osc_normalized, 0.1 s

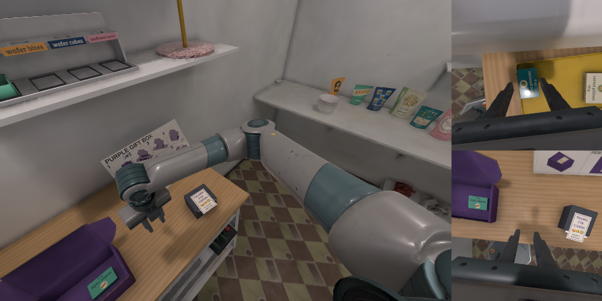R 470 121 230, 12 7 -99, 50 -87 0, 34. L 162 696 67, -13 17 -98, 80 60 0, 67. Base. Camera 134 -20 819, 71 -22 -67, -30 -96 0

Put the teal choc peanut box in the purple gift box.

[0.000, 0.000, 0.000, 0.000, 0.000, 0.000, 0.47, 0.003, 0.001, -0.062, 0.000, 0.000, 0.000, -0.08, 0.000, 0.000, 0.000]
